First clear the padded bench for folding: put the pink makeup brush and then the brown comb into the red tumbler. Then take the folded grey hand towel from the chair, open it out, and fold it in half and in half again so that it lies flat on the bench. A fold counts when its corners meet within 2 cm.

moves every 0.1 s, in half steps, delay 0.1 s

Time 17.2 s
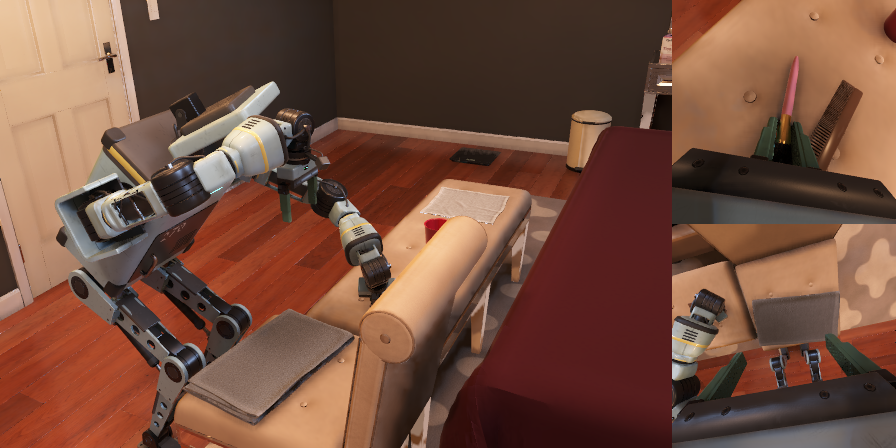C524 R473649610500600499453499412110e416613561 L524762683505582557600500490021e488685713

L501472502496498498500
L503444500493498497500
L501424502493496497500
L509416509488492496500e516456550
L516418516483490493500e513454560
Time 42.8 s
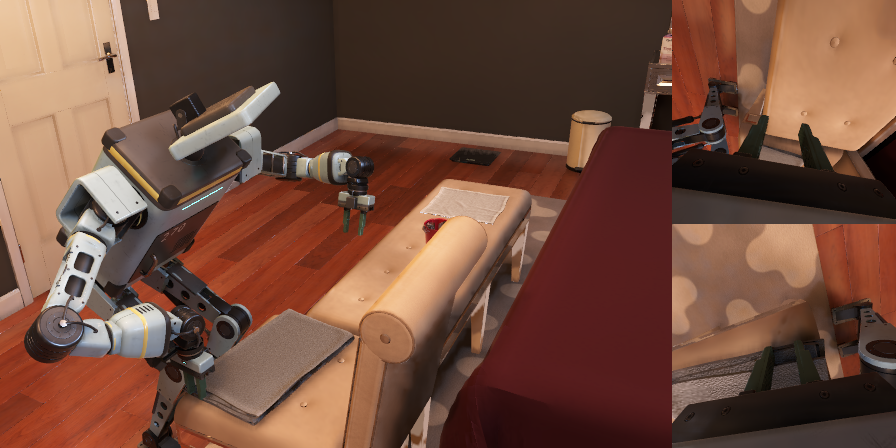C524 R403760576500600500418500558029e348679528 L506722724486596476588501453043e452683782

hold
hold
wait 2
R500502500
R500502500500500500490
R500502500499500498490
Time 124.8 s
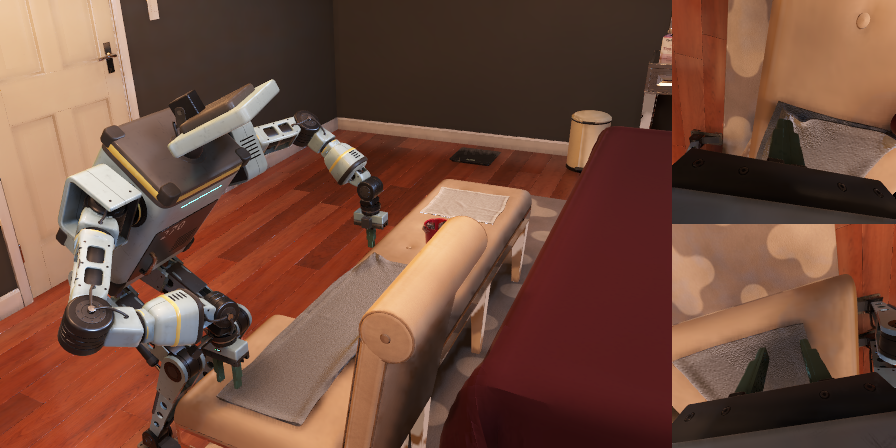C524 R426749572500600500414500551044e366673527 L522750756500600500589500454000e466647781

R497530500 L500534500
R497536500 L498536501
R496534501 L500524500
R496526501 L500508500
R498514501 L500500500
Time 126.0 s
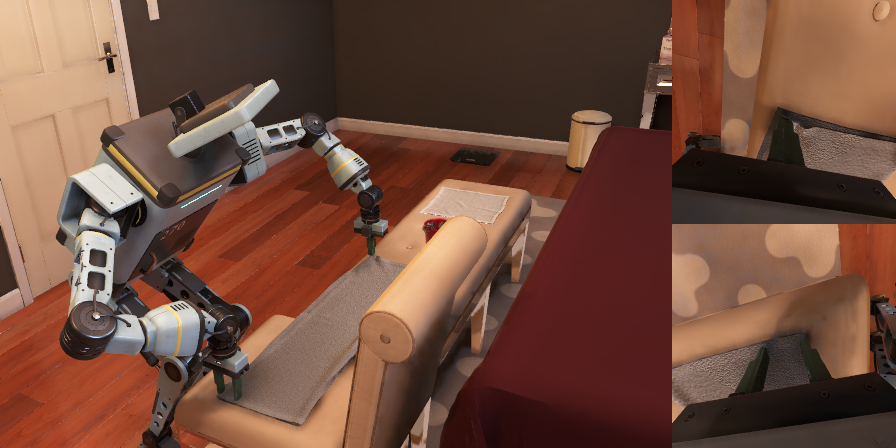C524 R425758573500600500414500551044e366678529 L522758756500600500589500454000e472648776

L508506497
L506508498
L505508497
L505508497
L505510497
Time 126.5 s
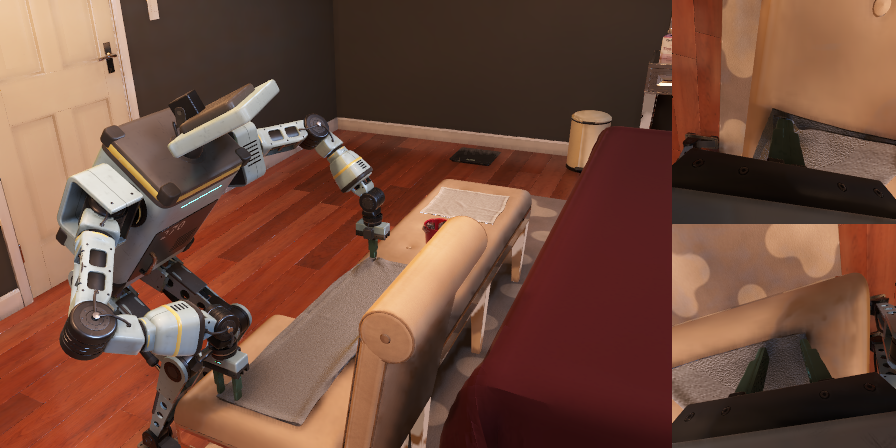C524 R425758573500600500414500551044e366678529 L524760755500600501589500454000e474648774

L503512500
L498498501
hold
hold
L498502501
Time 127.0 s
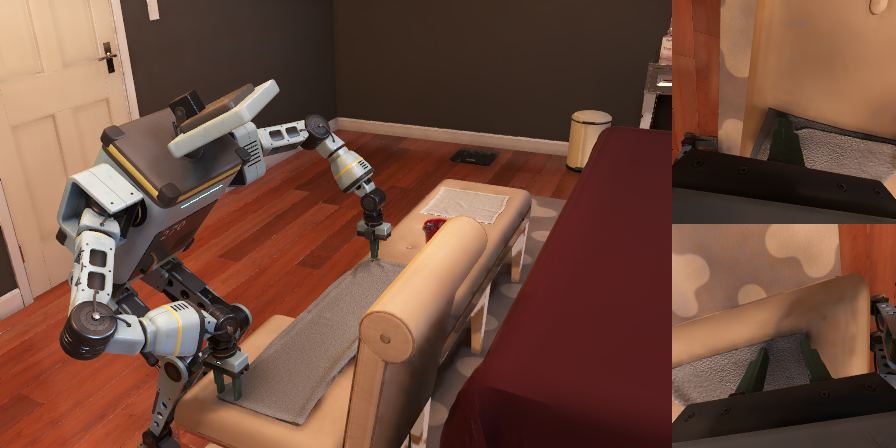C524 R425758573500600500414500551044e366678529 L525760755501600500589500454000e475648773

hold
hold
L497502502
L495502503
L492504506
L490504507
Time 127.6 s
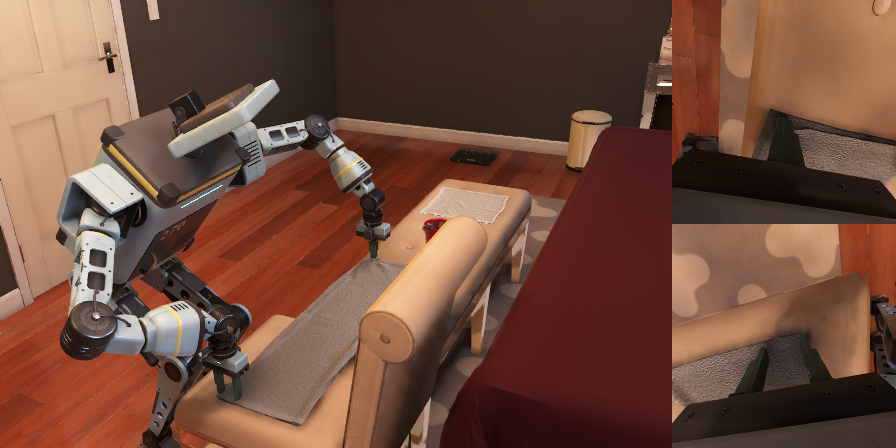C524 R425758573500600500414500551044e366678529 L524760755501600500589500454000e474648773

L490506507
L492504506
L493504505
hold
hold
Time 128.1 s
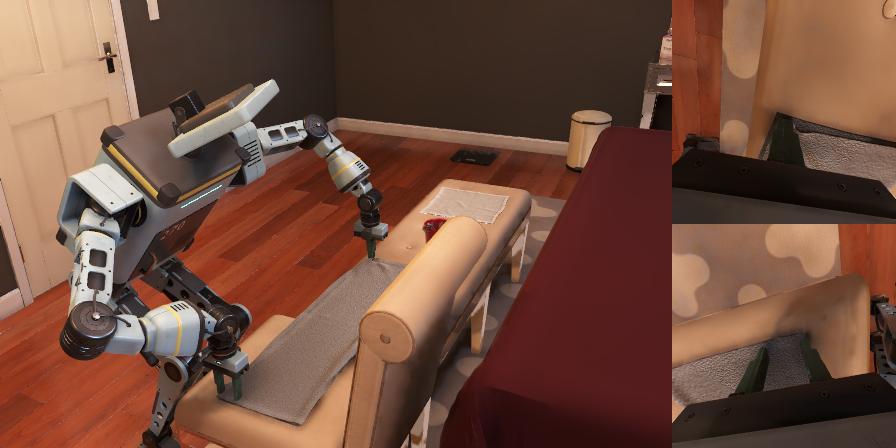C524 R425758573500600500414500551044e366678529 L522761757501600500589500454000e473649775

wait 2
R500504500
R500508500
R500510500
R500510500
R500510500
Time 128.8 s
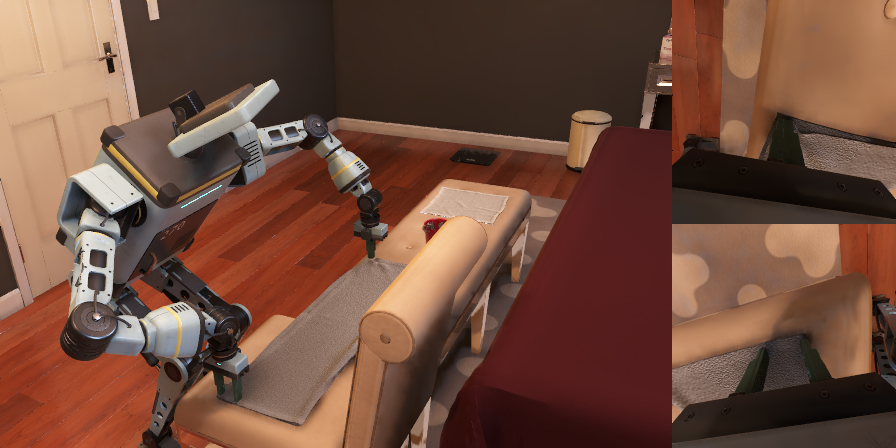C524 R425759573500600500414500551044e366678529 L522761757501600500589500454000e473649775

R500510500
R500512500
R500514500
R500500500 L500500500
hold
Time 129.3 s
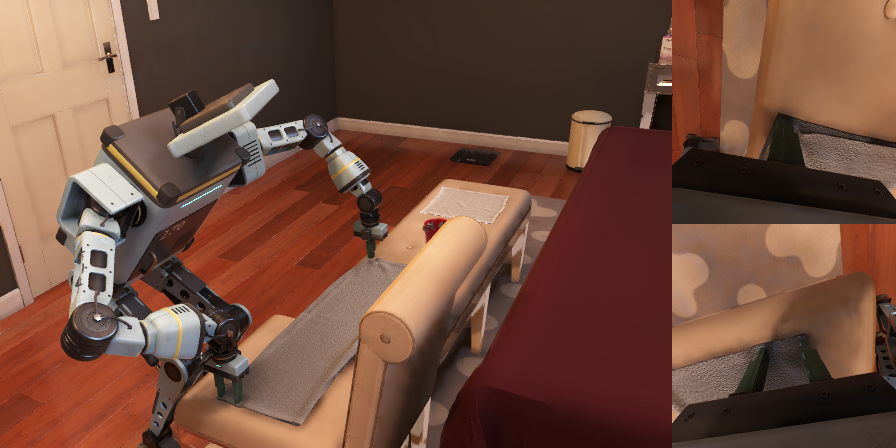C524 R425761573500600500414500551044e366679530 L522761757501600500589500454000e473649775

hold
hold
R500502500
hold
R500502500500500500490
R500504500500500500490
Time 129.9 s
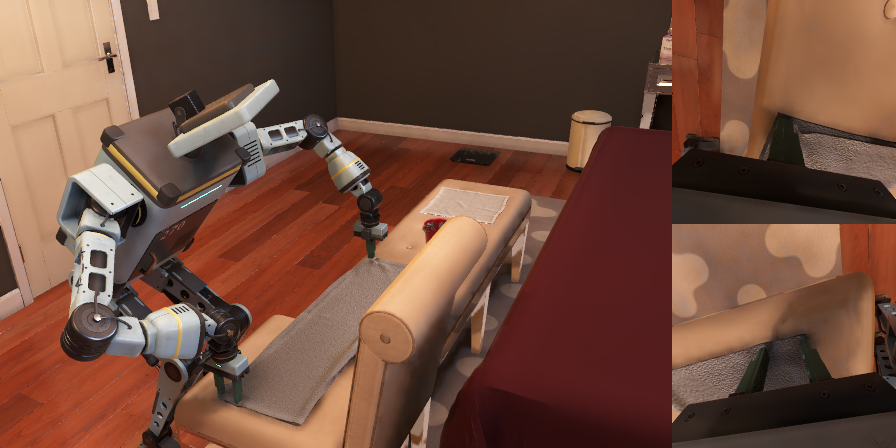C524 R425760573500600500414500551044e366679529 L522761757501600500589500454000e473649775

R500506500500500500490
R500504500500500500490
R498504501500500500490
R498504501500500500490
R498504501501500502490
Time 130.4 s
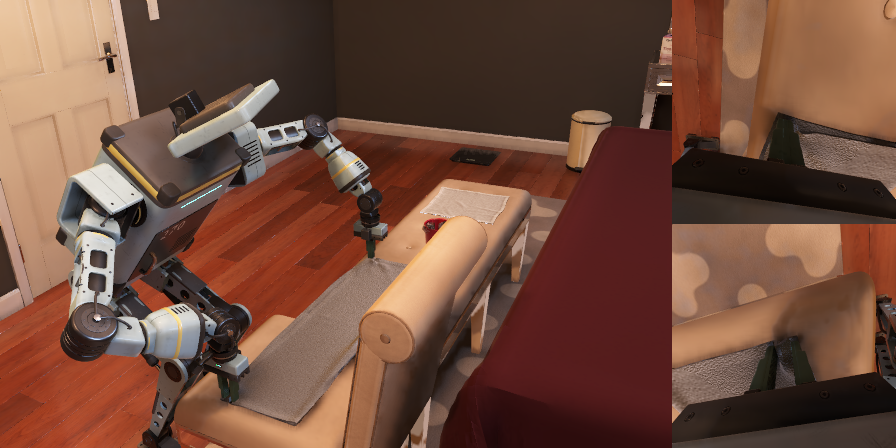C524 R425760572500600500414500551021e366679530 L522761757501600500589500454000e473649775

R500504500501500502492
R500504500500500500494
R500504500500500500494
R500504500500500500495
R500504500500500500495
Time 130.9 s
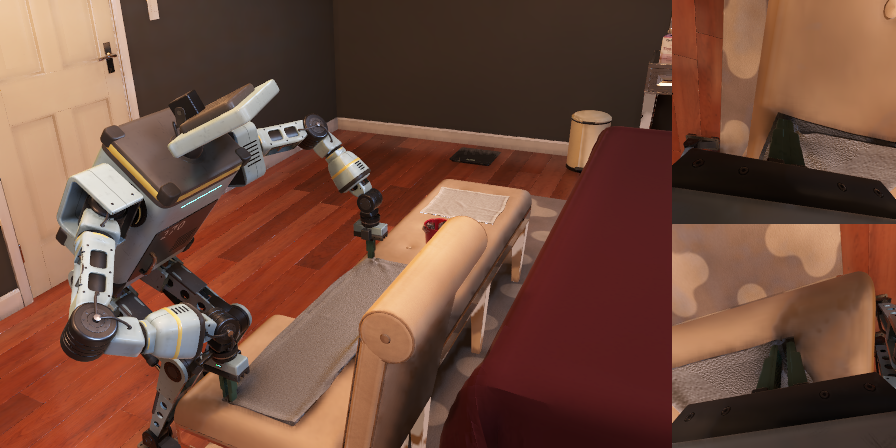C524 R425760573500600500414500551009e366679530 L522761757501600500589500454000e473649775

R498500501500500500495 L500498500
R500490503 L500490500
R502476503 L500480500
R505456507 L500466497
R506442508 L499456496497500502513
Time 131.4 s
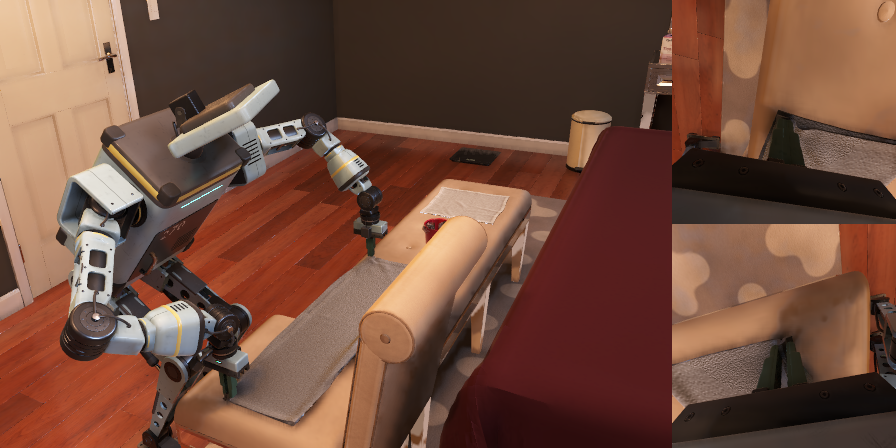C524 R425757573500600500414500551009e366678529 L522758757500600501589500454000e472648776

R504440509 L496448491486500508500
R505446507501500502500e507476493 L492446486476500512521
R502462506e508480494 L492446481473500514500
R502476503 L493450483475502513505
L495464486483502510500
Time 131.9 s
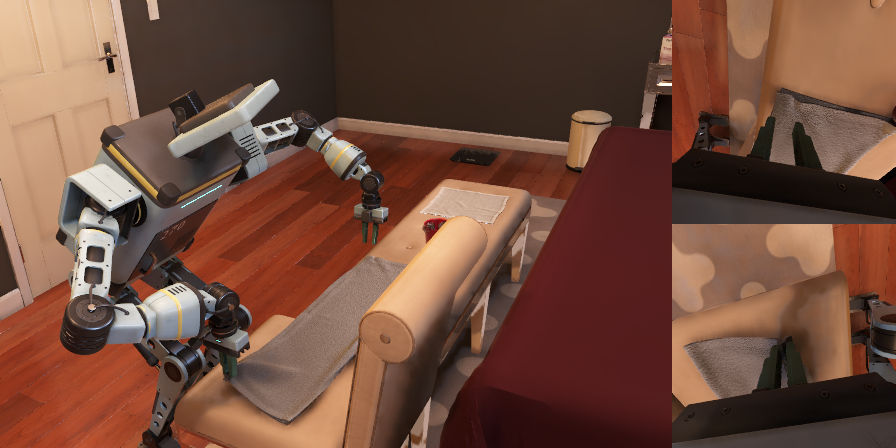C524 R426744575500600501414500551009e367673527 L520744754492598484589500454031e464648783

R500498500 L496480491489500505500
L499492496495500503500
L500498500498500501500
hold
hold
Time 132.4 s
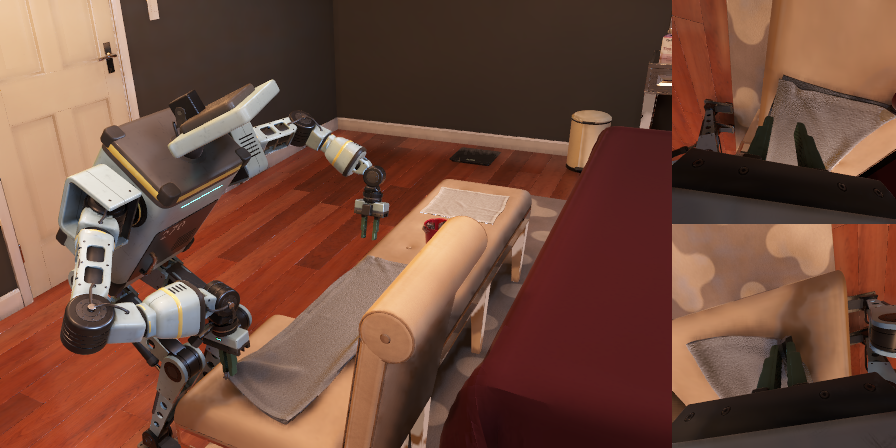C524 R426743575500600501414500551009e367673527 L520740752488597477588500453031e463648784

R504484509503496500500
R512466521507492500500
R523440535512488499500
R530422550516486498500
R533416557517484500500e548476505
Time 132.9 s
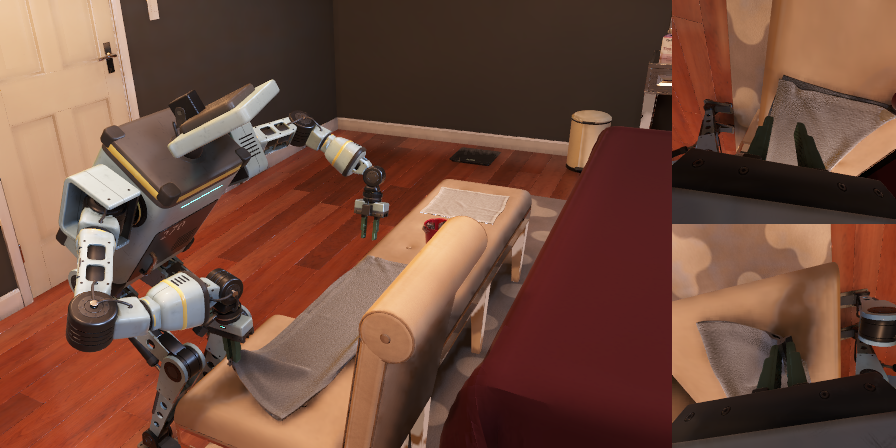C524 R429734581500600507411497545009e370671527 L520740752488597477588500453031e462648784

R535416563517482500500e555474508
R537422567516482501500
R541428572514482502500
R543436578512482504500
R546444583510482503500
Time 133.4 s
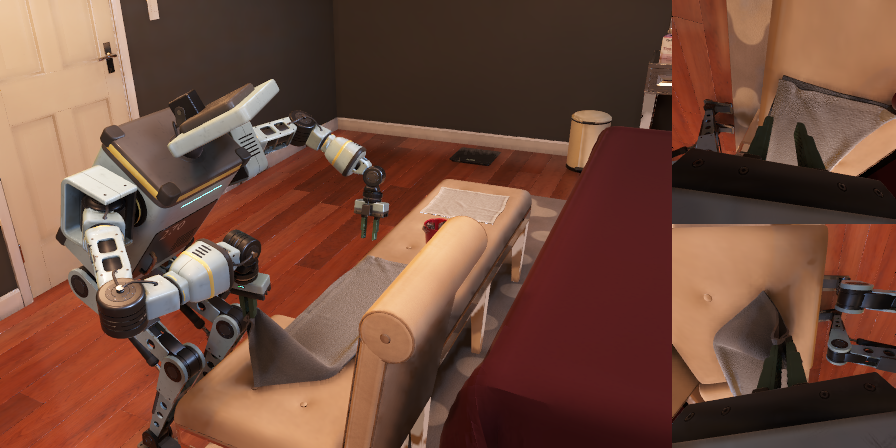C524 R440713599497598520405491529009e386666531 L520740752488597477588500453031e463648784

R547454587508482504500e590486551
R548464589508484504500e588486558
R549478590503488505500e587488568
R549494590500492503500
R549510593495494503500
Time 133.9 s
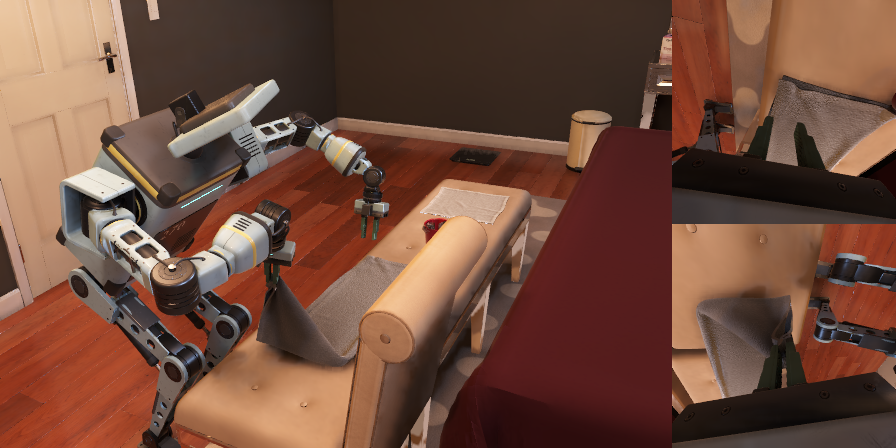C524 R452703622489596524402486515008e410662546 L520740752488597477588500453031e462648784

R550524595495496503500
R549534593497498502500
R548544589500502500500
R544552584505508497500e528526574
R544558579510512490500e516530557
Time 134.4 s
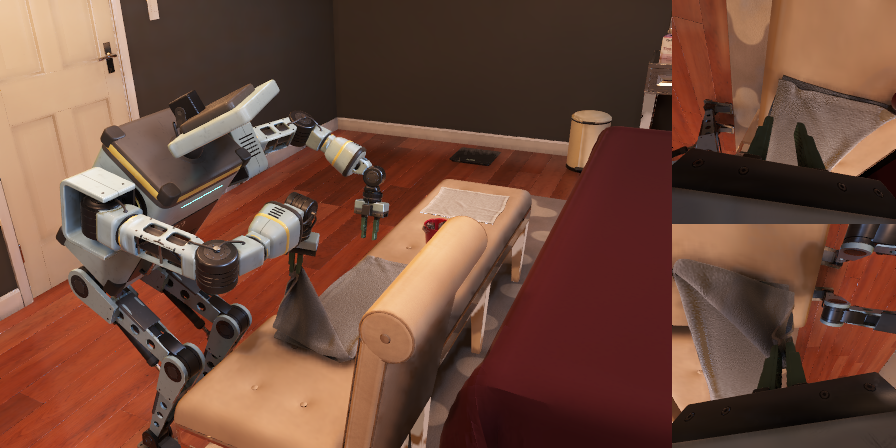C524 R466711647487597522402483514008e427665570 L520740752488597477588500453031e462648784

R543566578514514488500e507538551
R541570576515516487500e501544550
R538572571515516487500
R535574566517516486500
R532568556520516483500
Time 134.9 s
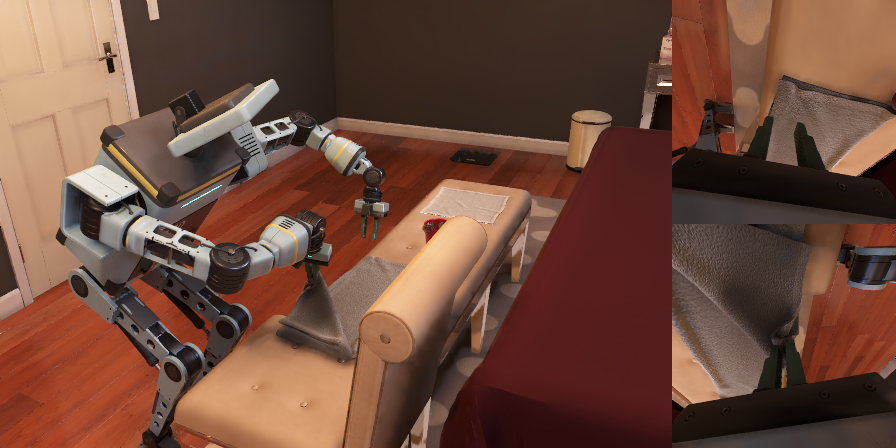C524 R476729668499594534403490524008e430675586 L520740752488597477588500453031e463648784

R527564549521516481500
R524566544522516479500
R524566542522516479500e476552515
R523564540522514482500e475548520
R519560538520514483500e473548524
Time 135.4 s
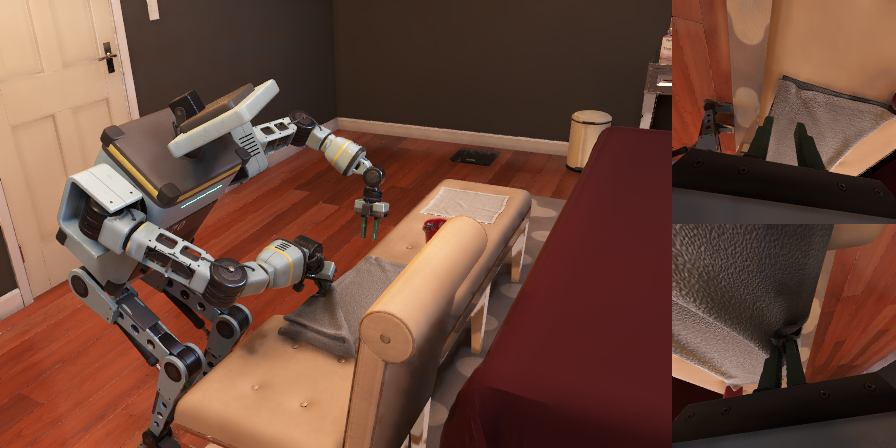C524 R483747681520584550407500536008e425689593 L520740752488597477588500453031e463648784

R515544528515510487500e475542523
R510530517510506490532e477532516
R506516508505504494500
hold
hold
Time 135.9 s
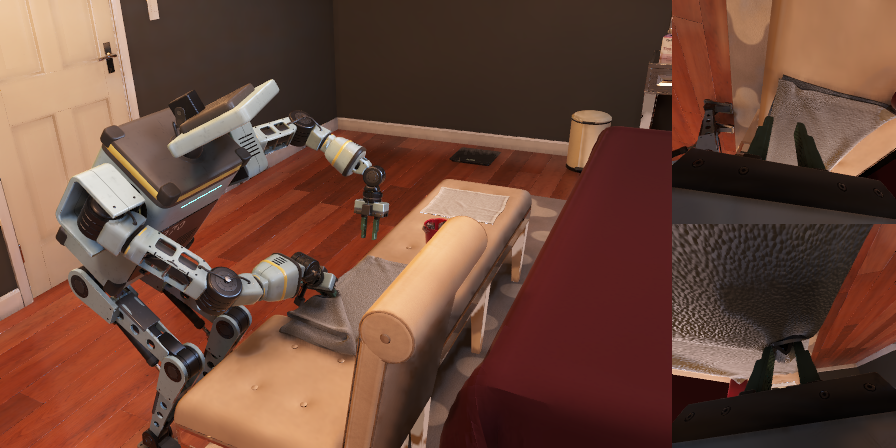C524 R486755687530577557409504542035e420697599 L520740752488597477588500453031e462648784

hold
hold
R499494498
R499482498e496504498
R499462496e491510494
R497442492e490512490
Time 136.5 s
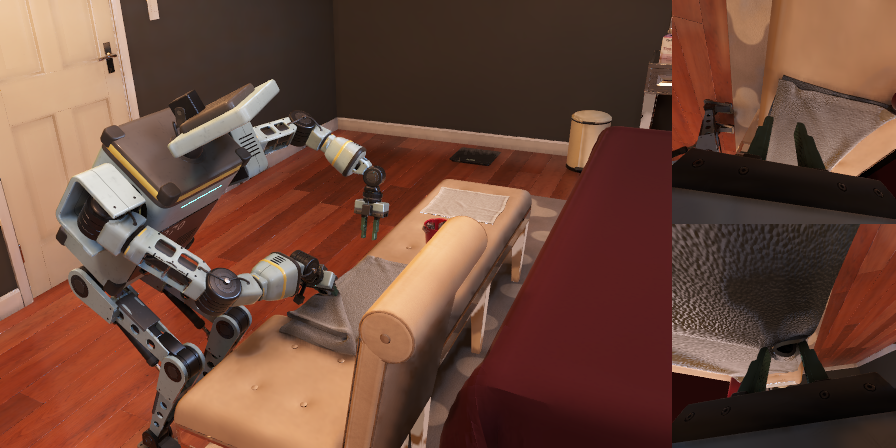C524 R486752687530577557410504542040e419698598 L520740752488597477588500453031e463648784

R492428481e488512479
R484422470498498501500e491506470
R472424454493492505500e491502463
R463428441490488507503e494496457 L499498498500500500503
R460430433487486506500 L491492487
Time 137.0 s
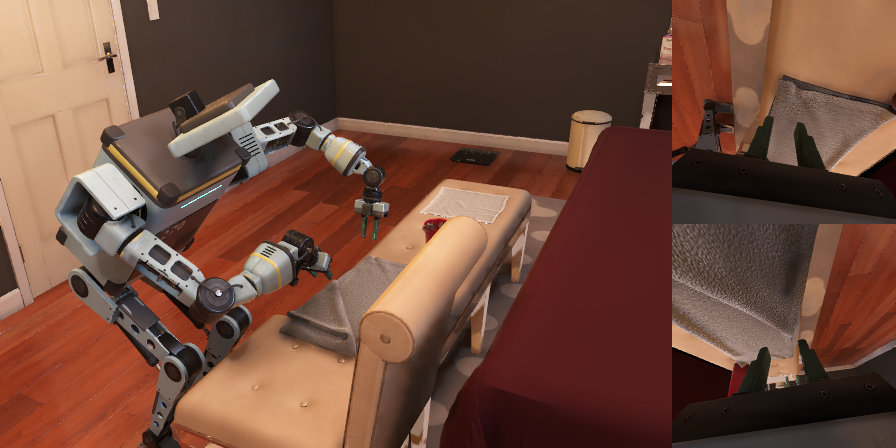C524 R482733678527579555408504539040e416700592 L520740752488597477588500453031e463648784

R458432430486486508500 L482484471500502503507
R456436428487486509500 L471472449496502505500
R456442428487484509500 L462462429496504505507
R456448428486484508500 L455462419496504505500
R454458427486486508500e497466443 L454468417496504505503
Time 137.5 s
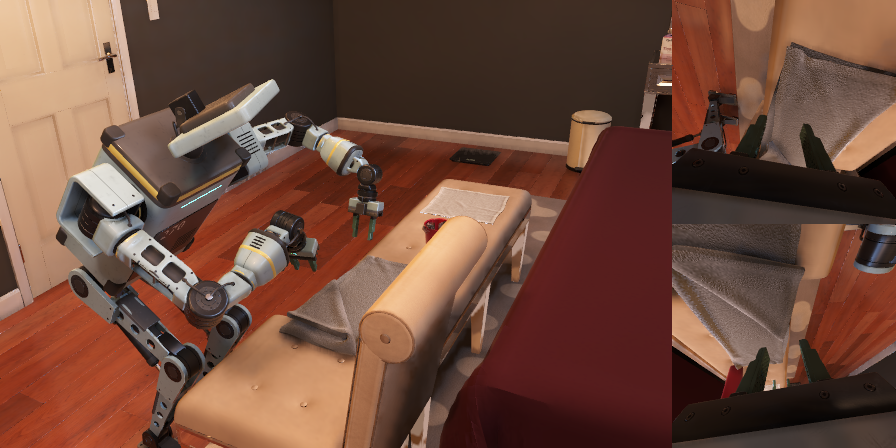C524 R470715659515587548404502527043e416694577 L513733739485596475587501451047e459649786

R451468420489490508500e485472437 L452480419
R446478413489494508500e472482432 L454494417
R444492410489496508500e460490433 L453512416502498499500
R443502408487498506500e452492431 L453526416502496496500
R445510412489498505500 L455532419502496496500
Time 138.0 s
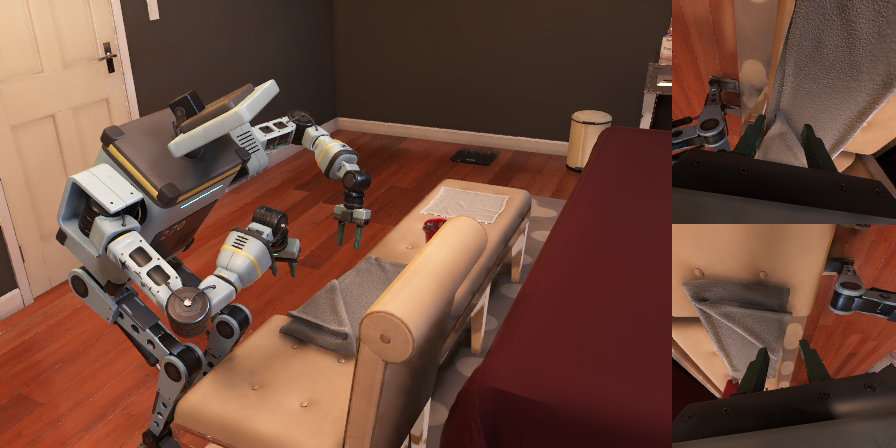C524 R456709637507592539402499521043e410689561 L500732717484596475587502451050e462647784

R450514418490498507500 L458534427502496496500
R461512437492498506500 L468528444502498496500e539490462
R474506460495498503500 L480518465
R488502484 L491508484
hold
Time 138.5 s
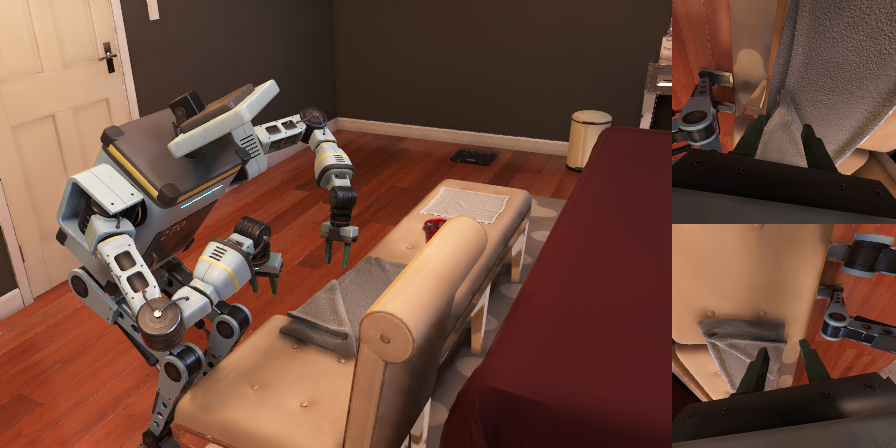C524 R446712620504595532402497520043e398688548 L492739702487596477588500453050e473643774

R500502500 L500500500
hold
L500502500
L500516500
L498536501502500499500
L495560503
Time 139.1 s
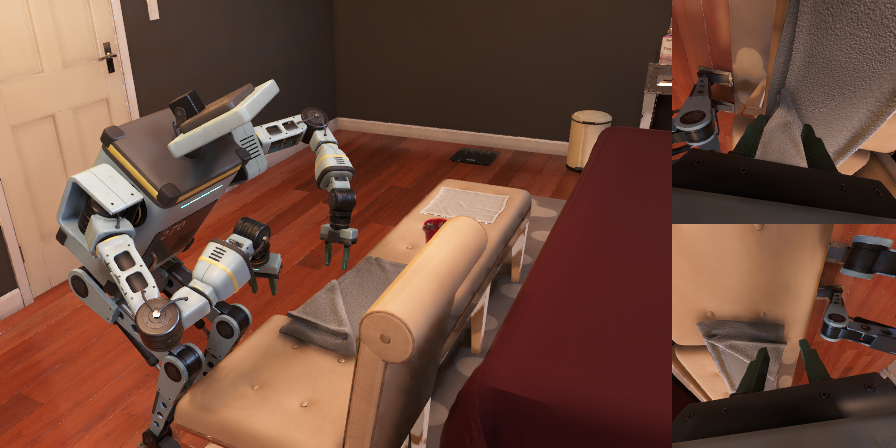C524 R446712620504595532402497520043e397688547 L492741702487596477588500453050e474643773

L494574502500498500500
L496570501
L498556501
L500536500
L500522500
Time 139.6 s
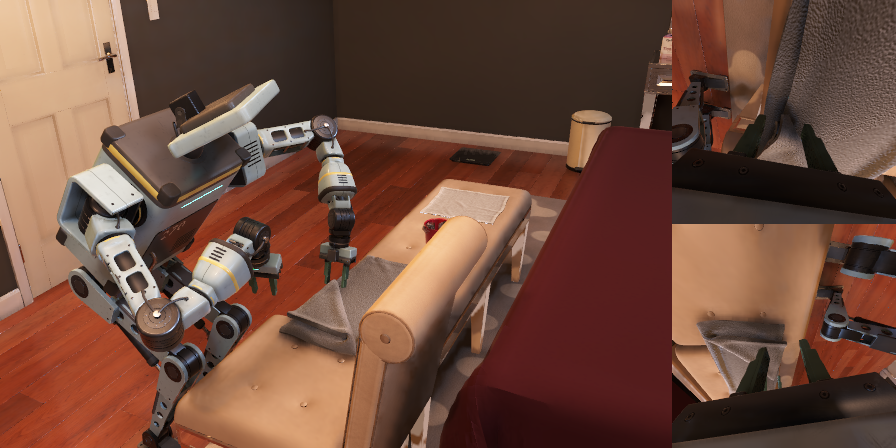C524 R446712620504595532402497520043e398688547 L490758702488597477588500453050e481647765

L502510499
hold
hold
L500500500500500500494
hold
hold
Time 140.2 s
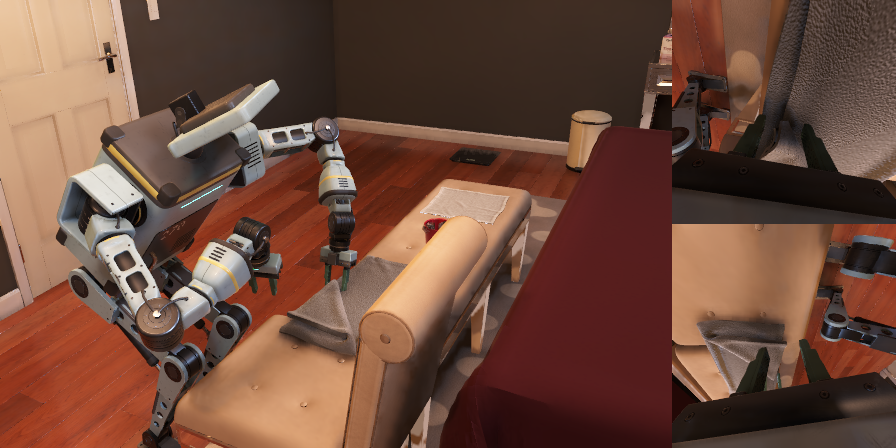C524 R446712620504595532402497520043e397688547 L491760702488597477589500453050e483648763

L500500500500500500494
hold
L500500500500500500494
hold
L500500500500500500494
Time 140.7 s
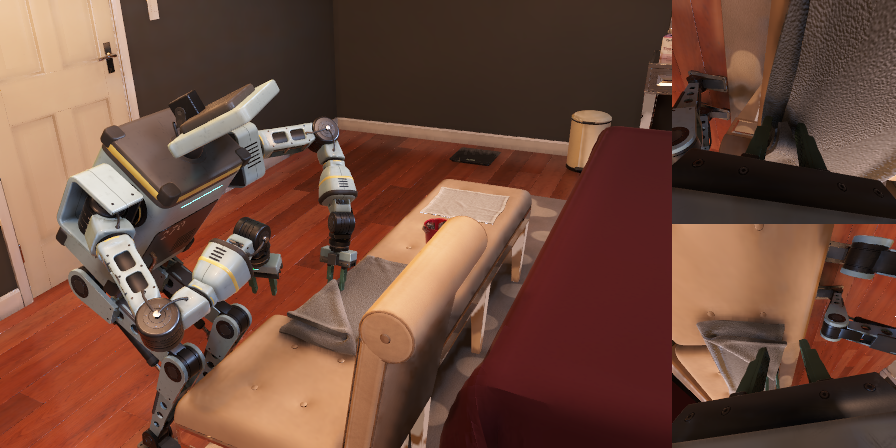C524 R446712620503595532402497520043e397688547 L491760702488597477588500453032e483648763

hold
L500500500500500500494
hold
L500500500500500500494
hold
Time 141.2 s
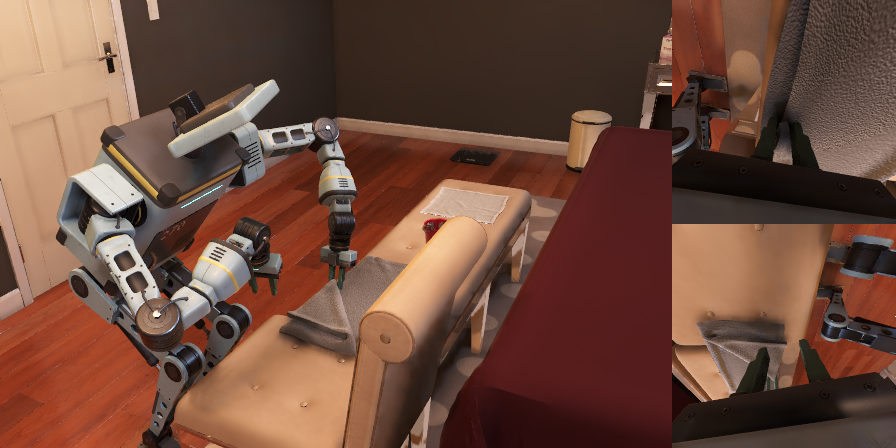C524 R446712620504595532402497520043e397688547 L491760702488597477588500453020e483648763

L500500500500500500495
hold
L500500500500500500497
hold
hold
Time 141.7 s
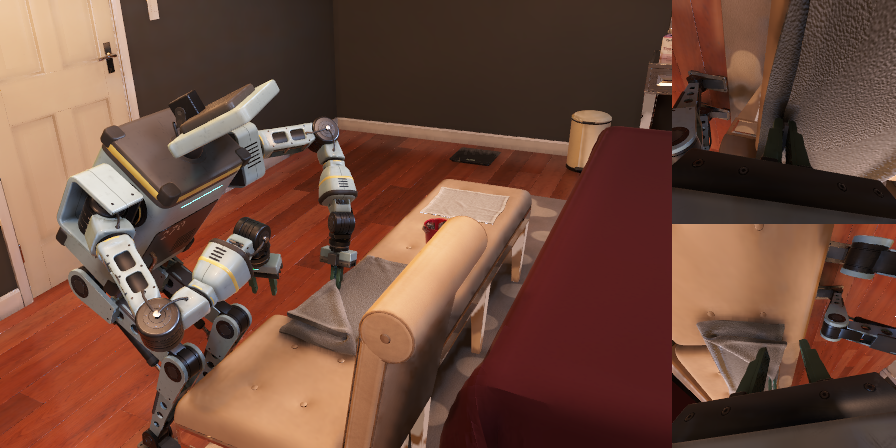C524 R446712620504595532402497520043e397688547 L491760702488597477588500453007e483648763

hold
L500500500500500500497
hold
hold
L502488503
L507472510
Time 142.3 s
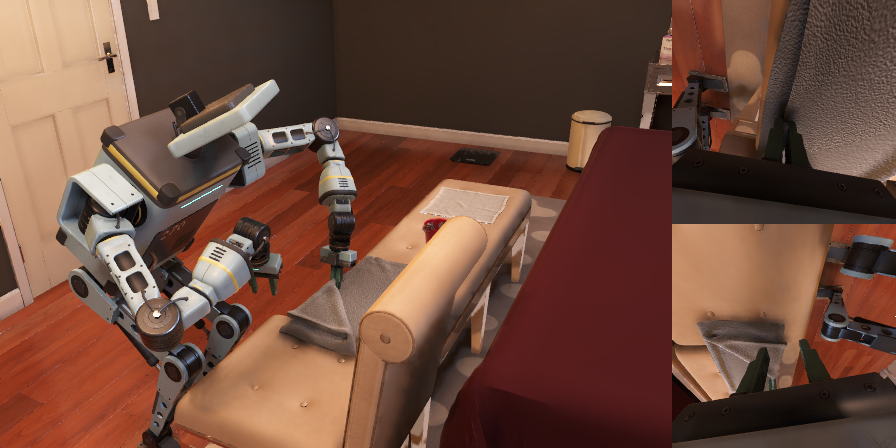C524 R446712620504595532402497520043e397688547 L491760702488597477588500453006e483648763

L515452524500500500504
L523438540
L533438557
L538448571502500499500
L544464584
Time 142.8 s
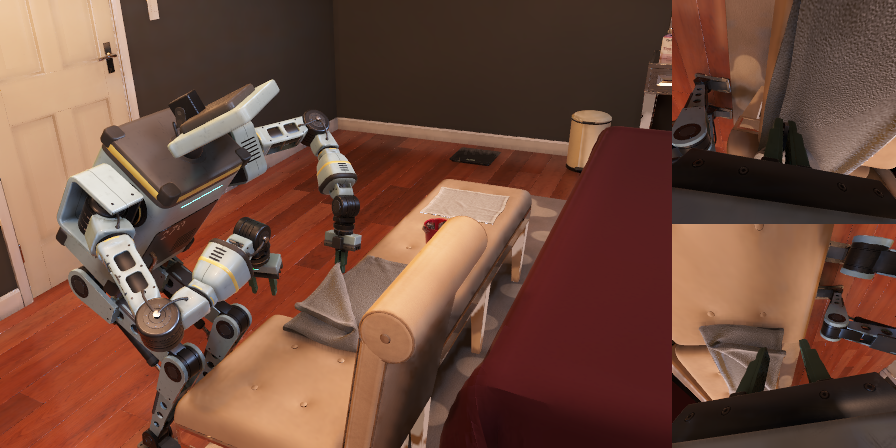C524 R446712620504595532402497520043e397688547 L496747710488597477588500453006e473645775

L549478593
L550496595
L549512593
L545526591
L542530588
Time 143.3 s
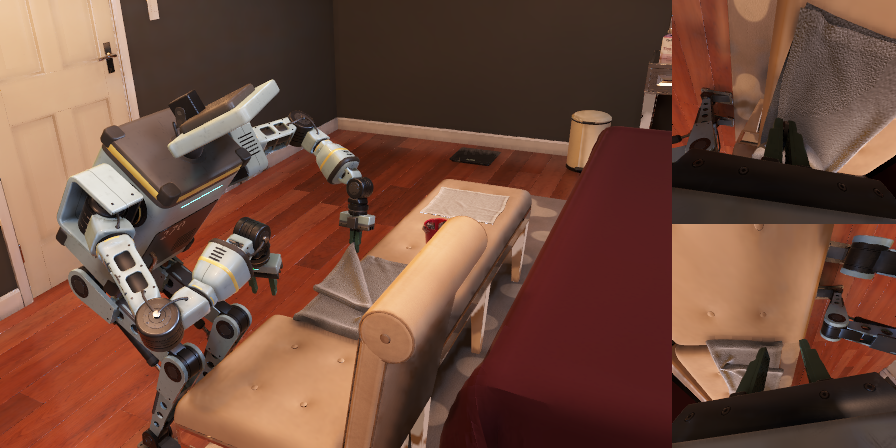C524 R446712620504595532402497520043e397688547 L508743734488597477589500454006e462648785

L533524565
L522516541
L511508519
hold
hold
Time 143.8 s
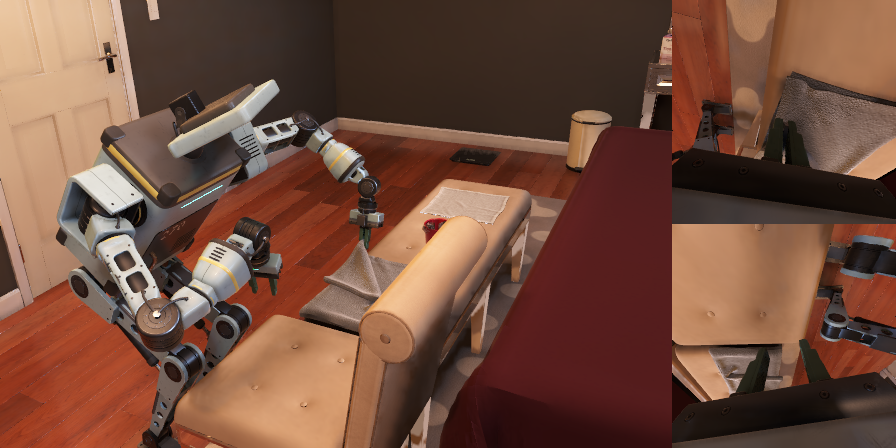C524 R446712620504595532402497520043e397688547 L515748749488597477589500454006e464648783

L500500500
hold
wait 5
L504504509
L508510521
L513520532
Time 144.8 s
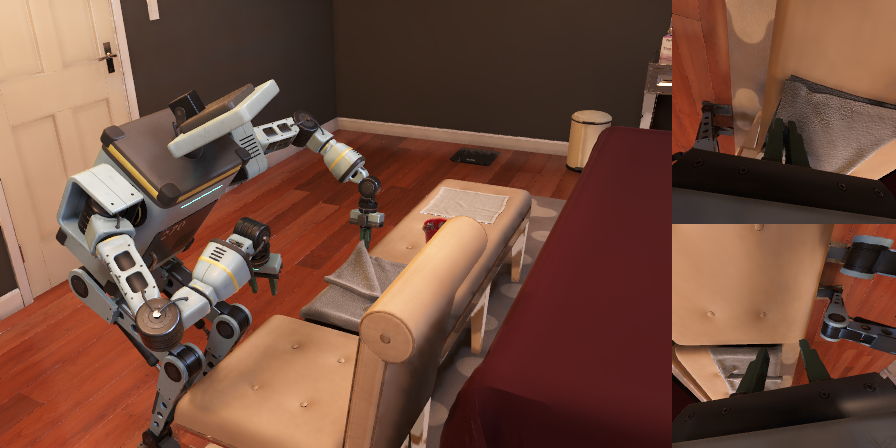C524 R446712620504595532402497520043e397688547 L516749751488597478588500453006e465648782

L514526537
L511532526e516512484
L505532514e517514486
L502526506
L502516503500500500520
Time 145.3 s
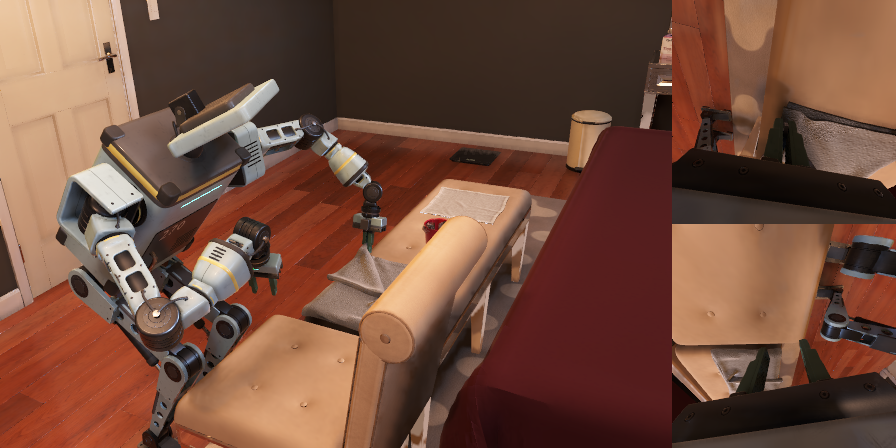C524 R446712620503595532402497520043e397687547 L518756757488597478588500453006e469650778

L501508502
hold
hold
L499496498
L498480501
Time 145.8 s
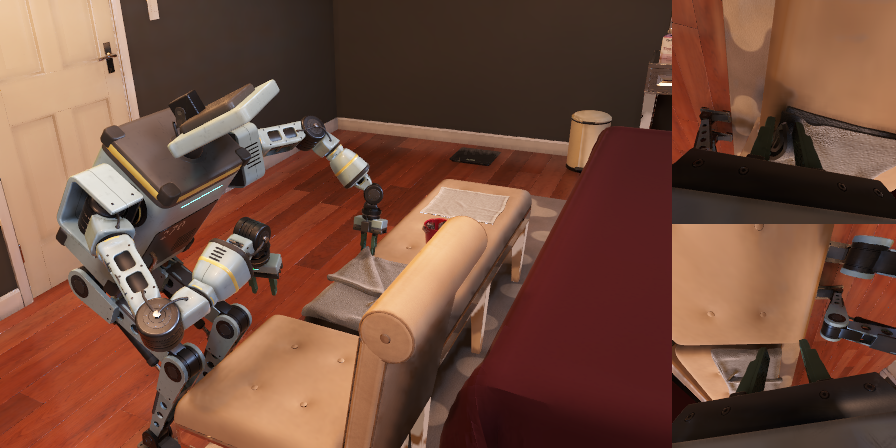C524 R446712620504595532402497520043e397688547 L519758757488597478588500453026e471650777

L498458501500500500506
L495438493
L494432487
L496456491
hold
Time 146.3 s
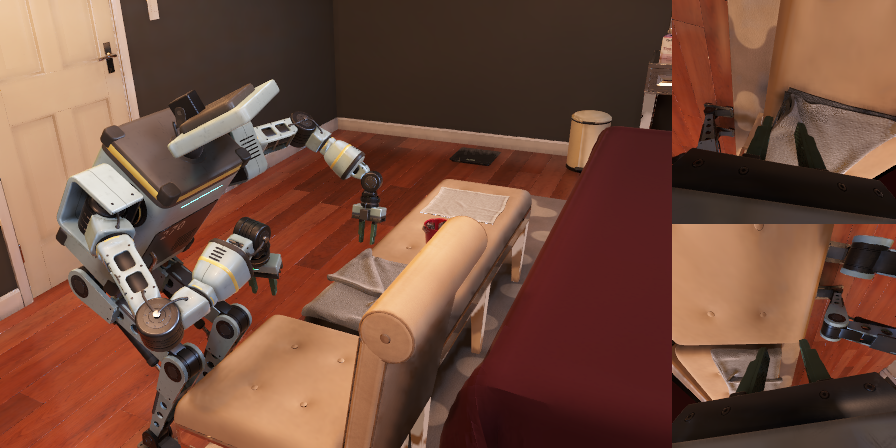C524 R446712620504595532402497520043e397688547 L518745756488597477589500453032e463649784

L500500500
L500500500
L499498498500502500503
L494498492499506498500
L487496485500512497508
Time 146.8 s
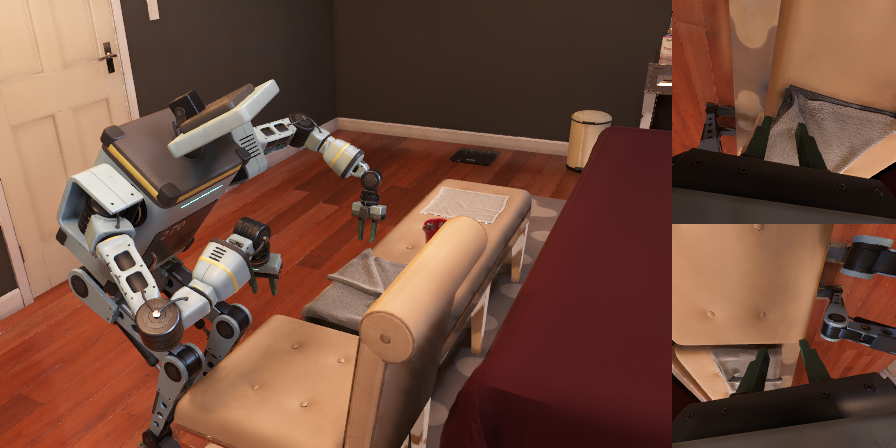C524 R446712620503595532402497520043e397688547 L517744755488597478588500452035e462649785

L477494475504522495500
L472490464504532492506
L468488459504536492500
L467488460505536494507
L466490458505536494500
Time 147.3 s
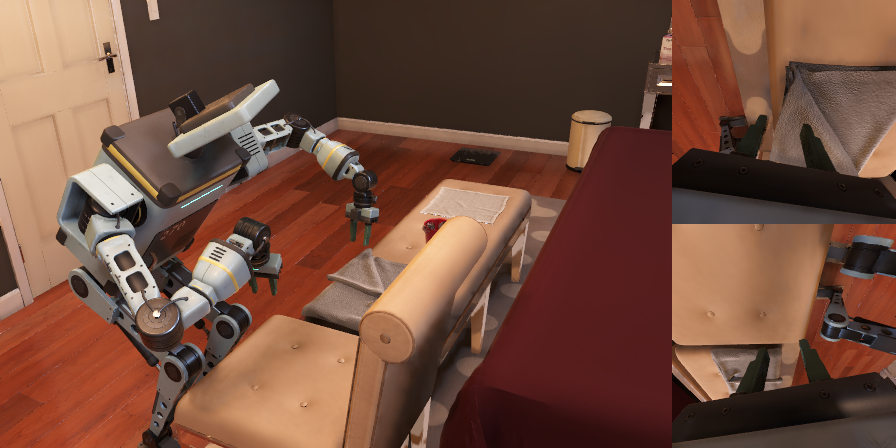C524 R446712620503595532402497520043e397688547 L511742747488598483573497432054e458650787

L466492458504538492507
L466494458504538492500
L466498458504536492500
L461500452504536492500
L454502445504536492500
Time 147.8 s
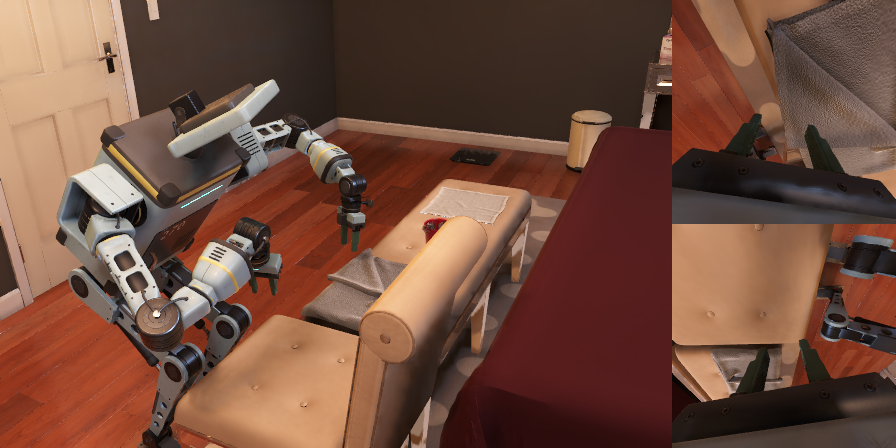C524 R446712620503595532402497520043e397688547 L501740735491599492545496411062e456651788

L452506439504536492500
L452512436506536491500
L452514439506534491500
L455512444504532492500e547488459
L466510455504524495500e539494468
